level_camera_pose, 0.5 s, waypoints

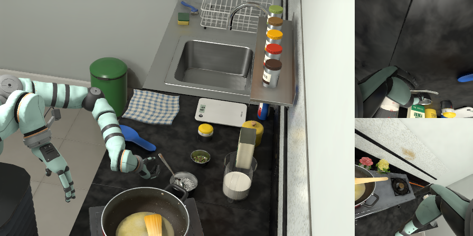R -232 895 870, 0 100 1, 67 1 -74, 81, tips 13 -10 103, 18 89 104, 3 90 105. L -10 1307 1400, 53 14 84, -31 -89 35, 19, tips 12 -24 104, 18 -56 105, 4 -56 105. Camera 1380, 3 61 79, 100 -6 0
R442724468500600501567501426081t500500500i500500500m500500500 L498827600553514584469411535019t500500500i500500500m500500500

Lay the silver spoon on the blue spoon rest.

R442724467 L499831601583502556500400503022t500502500i500499500
